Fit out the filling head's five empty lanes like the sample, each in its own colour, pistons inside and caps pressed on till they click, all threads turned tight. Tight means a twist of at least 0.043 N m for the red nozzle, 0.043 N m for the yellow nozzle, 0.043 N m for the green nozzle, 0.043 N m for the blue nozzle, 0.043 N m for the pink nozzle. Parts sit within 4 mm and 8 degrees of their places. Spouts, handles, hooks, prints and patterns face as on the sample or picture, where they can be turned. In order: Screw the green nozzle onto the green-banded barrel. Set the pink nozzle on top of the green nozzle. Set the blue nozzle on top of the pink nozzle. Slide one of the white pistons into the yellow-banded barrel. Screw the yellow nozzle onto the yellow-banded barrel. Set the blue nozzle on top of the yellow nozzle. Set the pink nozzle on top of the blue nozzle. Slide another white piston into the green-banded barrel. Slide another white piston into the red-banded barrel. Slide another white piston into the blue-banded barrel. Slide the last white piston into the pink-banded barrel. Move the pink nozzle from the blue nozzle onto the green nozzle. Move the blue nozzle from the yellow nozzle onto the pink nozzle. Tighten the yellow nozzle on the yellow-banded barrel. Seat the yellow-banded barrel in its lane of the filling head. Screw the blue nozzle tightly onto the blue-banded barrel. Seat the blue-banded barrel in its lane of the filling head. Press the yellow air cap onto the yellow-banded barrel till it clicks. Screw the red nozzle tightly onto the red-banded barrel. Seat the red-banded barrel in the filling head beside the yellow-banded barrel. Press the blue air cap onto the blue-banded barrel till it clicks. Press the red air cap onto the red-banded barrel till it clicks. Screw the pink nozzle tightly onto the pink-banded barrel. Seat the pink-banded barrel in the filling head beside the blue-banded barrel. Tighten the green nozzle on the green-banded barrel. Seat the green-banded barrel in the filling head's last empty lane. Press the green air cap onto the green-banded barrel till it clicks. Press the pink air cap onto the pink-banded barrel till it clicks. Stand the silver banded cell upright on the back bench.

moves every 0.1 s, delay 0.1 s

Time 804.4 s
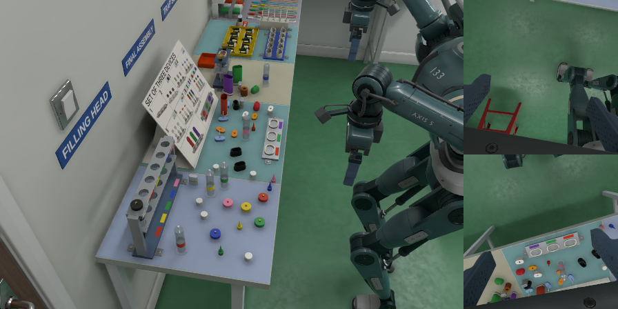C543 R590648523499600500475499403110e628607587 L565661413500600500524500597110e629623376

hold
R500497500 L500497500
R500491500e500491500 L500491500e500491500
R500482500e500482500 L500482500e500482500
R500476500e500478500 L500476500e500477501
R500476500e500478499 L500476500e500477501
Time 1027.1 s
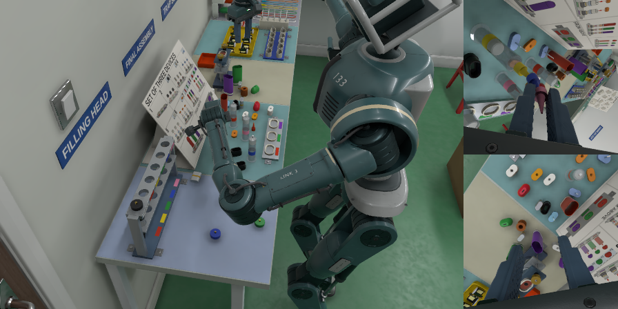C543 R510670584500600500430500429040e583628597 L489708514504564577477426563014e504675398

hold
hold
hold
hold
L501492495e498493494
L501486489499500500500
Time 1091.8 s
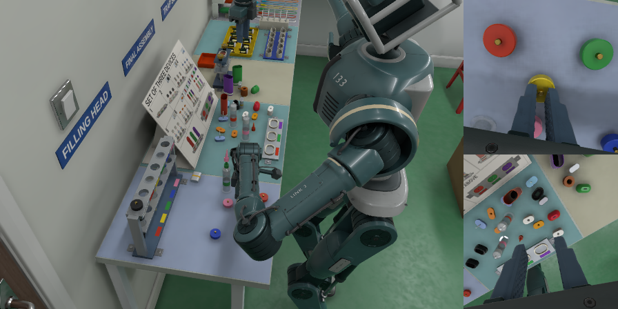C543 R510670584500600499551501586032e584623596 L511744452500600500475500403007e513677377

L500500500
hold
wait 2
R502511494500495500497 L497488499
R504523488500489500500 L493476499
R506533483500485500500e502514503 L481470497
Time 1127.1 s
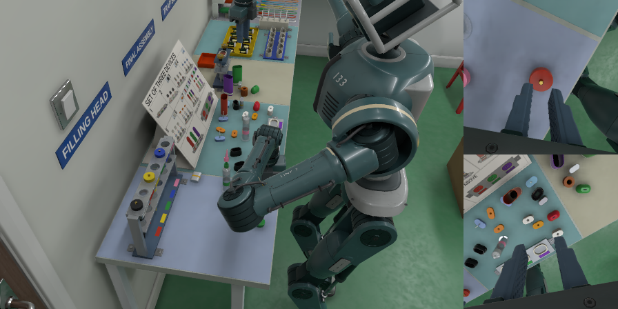C543 R510670584500600499550500586032e584624597 L525737461500600500600500500020e504669390

L500516501
L500514500500500500480
L500508500
hold
L500500500
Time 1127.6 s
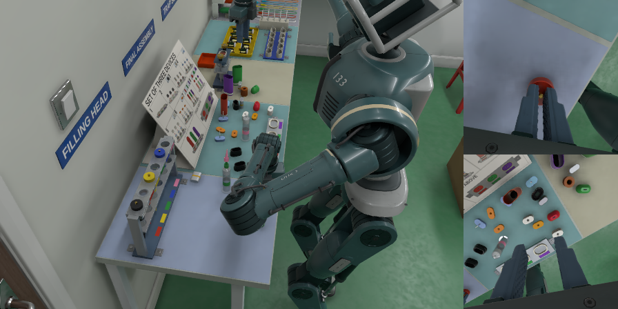C543 R510670584500600499550500586032e584624597 L525744462500600500600500500006e505673391

hold
hold
hold
hold
R498504485499500500497 L497487499
R496509469497500500500 L491475496
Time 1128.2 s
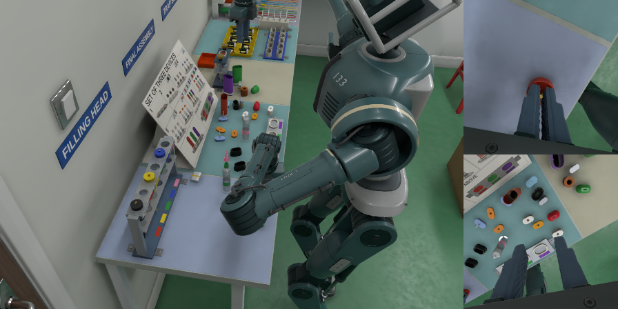C543 R510670584500600499550500586032e584624597 L525744462500600500600500500005e505673390

R495513457495500501500 L477471491
R494515450493500501500e487494496 L465472486
R494515448493500501500e483492494 L459474484
R493515447493500501500e481494494 L456474483
R494516447493500501500e478496493 L456474483
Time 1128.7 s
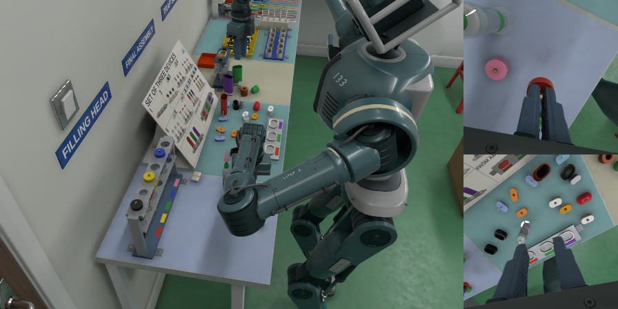C543 R507677561499600490550509586029e577621595 L511729456501600501600499500005e504662382

R494516448493500501500e476494491 L457474484
R493515448493500501500 L456474484
R493515447493500501500 L456475483
R493515447493500502500 L456475483
R493515448494500502500 L457475484e499482497
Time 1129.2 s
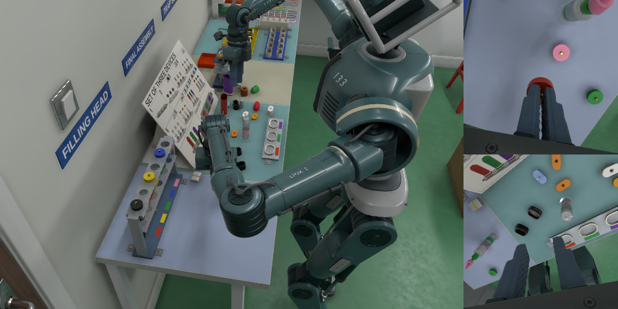C543 R503686532497598478550520584029e563618589 L486715447501600501600499500005e505652375

R493515448494499501500 L457474484e498483500
R493515447493500501500 L456474484
R493514448493500501500e469503477 L457474484
R493515448493500502500e469503474 L457474484
R493515448493500502500e470505472 L456474483
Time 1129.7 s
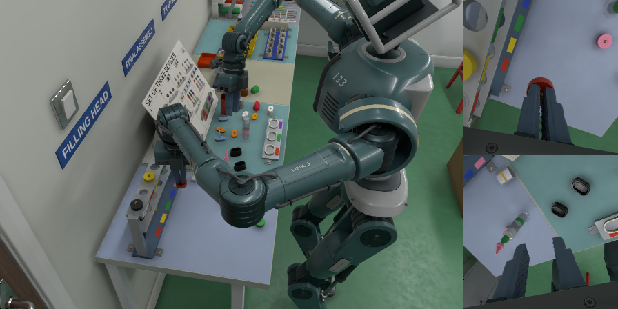C543 R499694503496594467549531582029e545619578 L462701438501600501600499500005e503644375

R493514449493500501500 L457475484
R493512457494500501500 L464479487
R495509468496500501500 L473484490
R497504484498500501500 L486492495
R498501496 L496497499
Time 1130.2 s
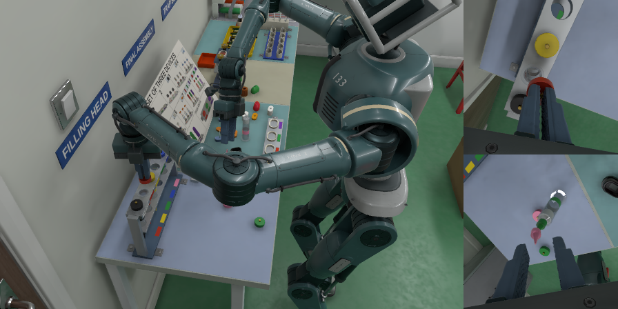C543 R496701478494590457548540578029e531623564 L441689430501600501600499500005e500638384

R499500500
L500500500
L500502500
L499512500
L498521500
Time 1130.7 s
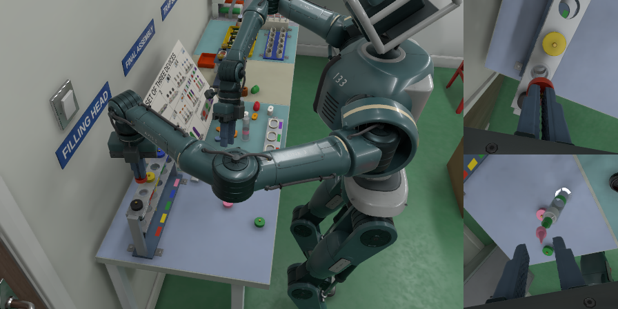C543 R495701477494590456548541578029e530623563 L440688430500600500600500500005e500638385

L498522501
L499519501
L499517500
L499516500
L500514500
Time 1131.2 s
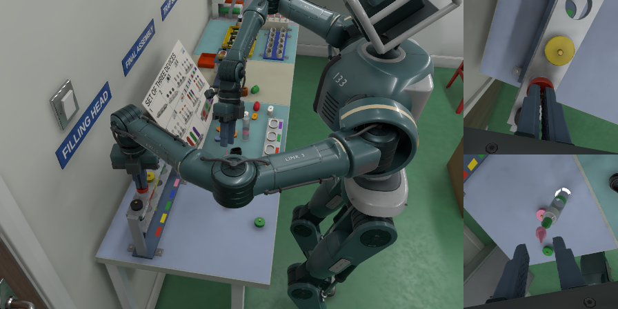C543 R495701477494590456548541578029e530623563 L439699430500600500600500500005e499643385

L500513500e500502500
L500518500
L500522500
L500523500
L500521500
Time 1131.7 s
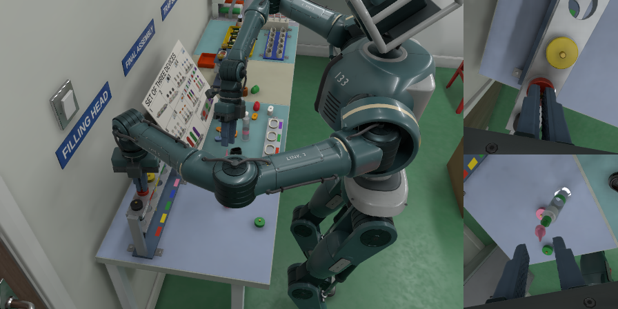C543 R496701477493590456548541578029e530623563 L439701430499600500600501501005e499644385

L500514500
L500506500
L500498500
L500492500
L500490500500500501500
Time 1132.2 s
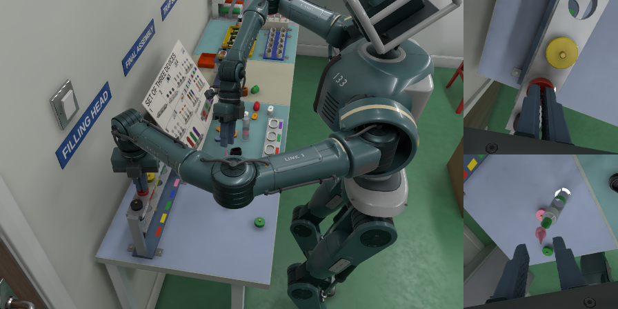C543 R495701477494590456548541578029e530624563 L439701430500600500600500500005e499644385

hold
L500499500
hold
L500501500
L500504500
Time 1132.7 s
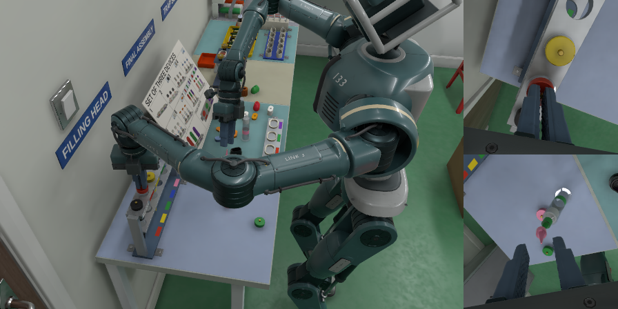C543 R495701477494590456548541578029e530623563 L439699430500600500600500500005e499642385

L500508500500500500515
hold
hold
hold
hold
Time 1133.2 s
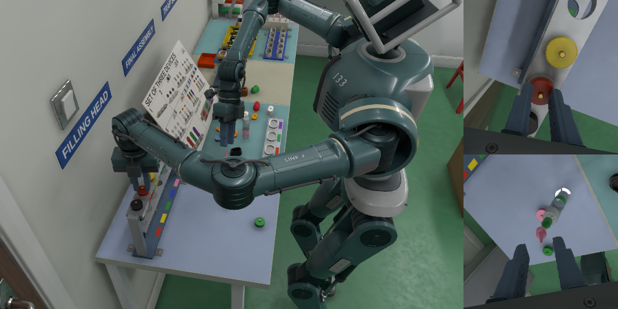C543 R495701477494590456548541578029e530623563 L439701430500600500600500500020e500643385

hold
R500508496 L500501500
R500516492500501501500
R500518491
R499516492
R499516493
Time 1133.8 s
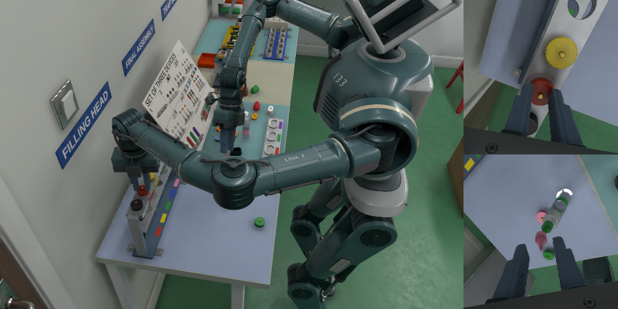C543 R495707475493590457548541577029e528625560 L439701430500600500600500500020e500644385

R499514494500500500481
R499509496
hold
R500500500
hold
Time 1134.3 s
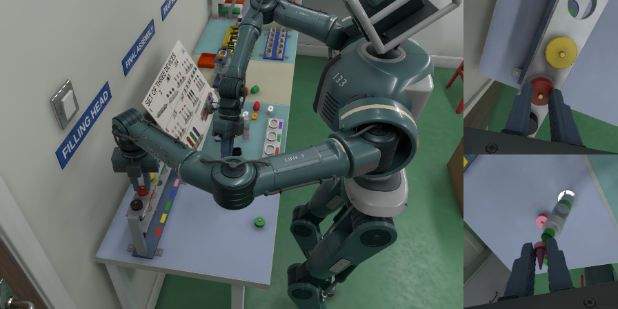C543 R495712472493590457548541577014e525629557 L439701430500600500600500500020e500644385

hold
R500500500500500500495
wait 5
R500491501 L502488501502497500534
R501483504501499500500 L505478503504491499500
R503483511503495502500 L512481507509481497500
R506490520504490504500 L519490511514471494500e508501479
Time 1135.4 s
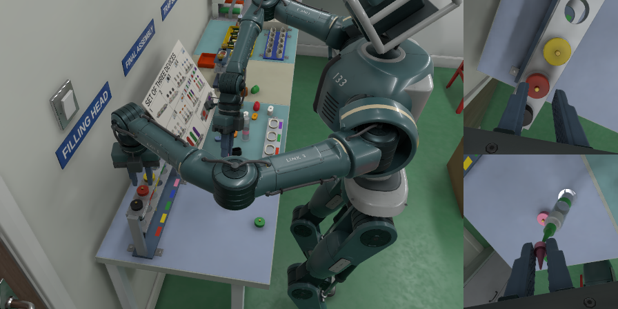C543 R495708473493590458547541578014e526627558 L441695431500600505599499511033e500642383

R508497533507483506500e514492520 L523494512517463490500
R511501543510477507500 L526493515520458486500
R513503548511473508500 L528492516520457482500
R514505549511472507500 L528493515519458479500
R513504550511471506500 L527492515519460475500
